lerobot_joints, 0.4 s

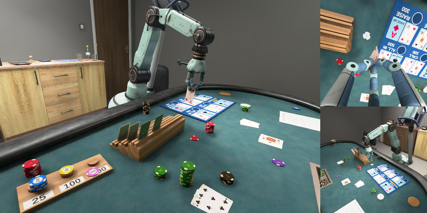R joints 11 4 97 1 75 -85, 405 -73 939, -13 1 -99, 27 96 -3, 1, tips 0 -7 147, 7 5 147, -7 5 147. Torso joints 94. Base. Camera 774 -858 1148, -55 76 -35, 80 60 5
{"j1.pos": 10.5, "j2.pos": 3.5, "j3.pos": 96.7, "j4.pos": 1.4, "j5.pos": 74.6, "j6.pos": -84.9, "grip.pos": 0, "thumb_x.pos": 0.0, "thumb_y.pos": -7.5, "thumb_z.pos": 147.2, "index_x.pos": 6.9, "index_y.pos": 5.3, "index_z.pos": 146.5, "middle_x.pos": -7.3, "middle_y.pos": 5.1, "middle_z.pos": 146.6, "t1.pos": 94.3, "forward.pos": 0.0, "left.pos": 0.0, "turn_left.pos": 0.0}

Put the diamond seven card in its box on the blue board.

{"j1.pos": -2.7, "j2.pos": 6.2, "j3.pos": 94.6, "j4.pos": 1.0, "j5.pos": 76.2, "j6.pos": -93.1, "grip.pos": 0, "thumb_x.pos": 0.0, "thumb_y.pos": -3.0, "thumb_z.pos": 144.8, "index_x.pos": 4.9, "index_y.pos": 1.4, "index_z.pos": 144.5, "middle_x.pos": -6.2, "middle_y.pos": 1.2, "middle_z.pos": 145.6, "t1.pos": 94.3, "forward.pos": -0.1, "left.pos": 0.0, "turn_left.pos": 0.0}
